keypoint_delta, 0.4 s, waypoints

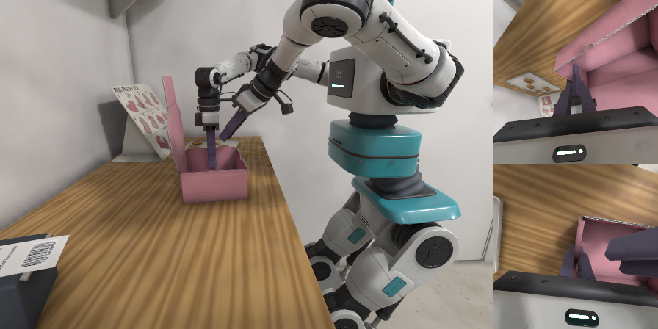R -114 260 853, -1 100 4, 16 4 -99, 10. L -62 161 807, -56 73 39, -44 13 -89, 18. Base. Camera 290, 0 30 95, 100 1 0

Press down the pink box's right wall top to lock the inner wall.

R501504497500499508498501517 L512542531486463542490465526 B500500500
